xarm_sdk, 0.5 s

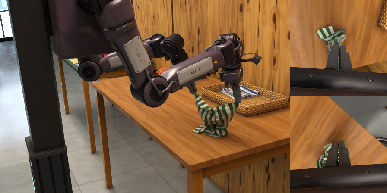R 560 -124 179, 21 -1 -98, -71 -69 -15, 2. L 489 70 177, 38 -1 -93, 93 -2 38, 3. Base. Camera -193 -1099 588, 36 88 -30, 92 -39 -6
right.set_servo_cartesian([560.3, -124.4, 179.1, -171.4, -8.6, -47.1])
right.set_gripper_position(13)
left.set_servo_cartesian([488.5, 69.7, 176.6, 157.8, 0.0, 89.0])
left.set_gripper_position(23)
base.move(0.0, 0.0, 0.0)

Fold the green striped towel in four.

right.set_servo_cartesian([562.7, -114.6, 237.7, -161.9, -10.5, -63.8])
right.set_gripper_position(21)
left.set_servo_cartesian([517.9, 96.4, 235.6, 150.9, 0.0, 89.2])
left.set_gripper_position(30)
